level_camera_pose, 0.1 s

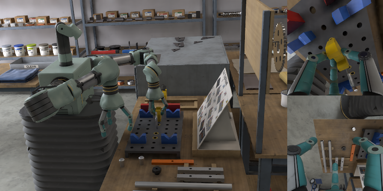R -155 606 1265, 0 100 0, 61 0 79, 104, tips 0 -60 146, 52 30 147, -52 30 147. L 21 769 1751, 5 100 0, 99 -5 -14, 16, tips 0 25 146, 4 -10 142, -7 -9 141. Base. Camera 867, -2 35 94, 100 7 0
R461652566500600500561500579104t500500500i500500500m500500500 L505692688505600500599495486016t500500500i500500500m500500500 B500500500

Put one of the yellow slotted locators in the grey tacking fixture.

L505694688505600499599495486001t500473485i483520482m517516485
